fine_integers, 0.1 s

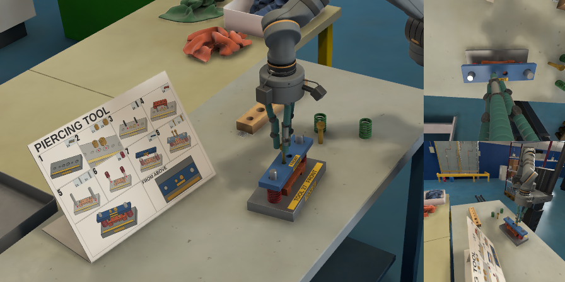R 424 349 151, 1 0 -100, 78 -63 0, 14. Base. Camera -316 1513 1081, 53 -65 -55, -80 -59 -8
42391,34862,15062,28370,13474,135,1425,0,0,0

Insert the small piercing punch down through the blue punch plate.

42391,34862,13562,28359,13473,94,666,0,-14,1
